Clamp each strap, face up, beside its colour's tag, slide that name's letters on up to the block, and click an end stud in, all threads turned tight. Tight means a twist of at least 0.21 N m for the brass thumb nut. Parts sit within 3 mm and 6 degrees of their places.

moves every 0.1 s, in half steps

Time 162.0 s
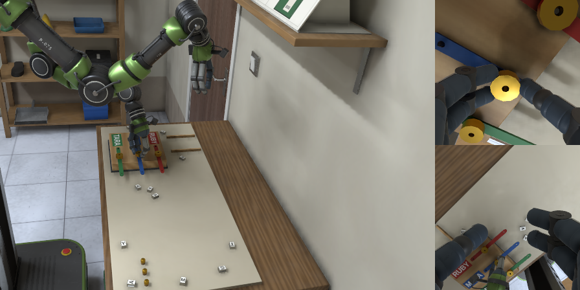C531 R499634558513599489463495407036t500473645i512526646m488526646e418633540 L441724595500600501559501419019t500518645i512483646m488482646e348655633

L497498499499634498500t500490496i500507498m500509497
L496498500497636499500t500488496i500508498m500510497
L496498500498638501500
L497500502498638501500
L497500502499638503500
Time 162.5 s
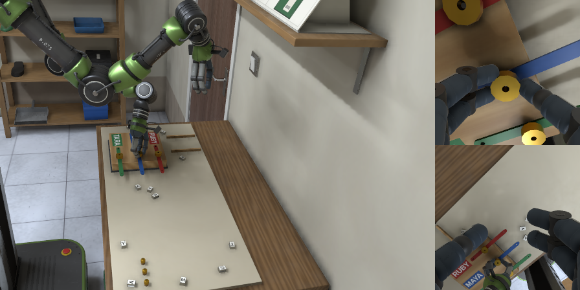C531 R499634558513599489463495407036t500473645i512526646m488526646e418633540 L441724595501600500464501407018t500518645i512484646m488482646e362650631

L497498502501638502500
L497498502501636502500
L497498502501636502500
L496498505501636502500
L496498505501638502500
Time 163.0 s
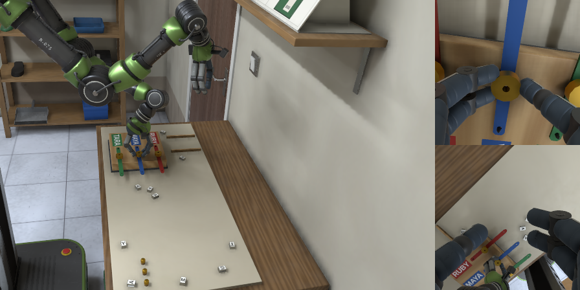C531 R499634558513599489463495407036t500473645i512526646m488526646e418633540 L441724595501600499402501479018t500519645i512484646m488483646e378640624

L497498504503638501500
L497498504503638501500
L497500504502638499500
L498498505502638499500
L500498504503638498500
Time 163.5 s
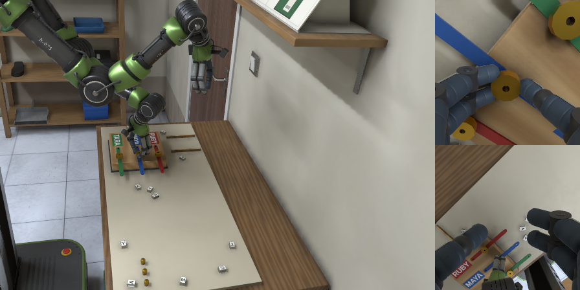C531 R499634558513599489463495407036t500473645i512526646m488526646e418633540 L441724595500600498430501571018t500518645i512484646m488482646e379637616

L500500504503638498500
L501500502503636498500
L501500502503636496500
L501500502501638497500
L501500502501638497500
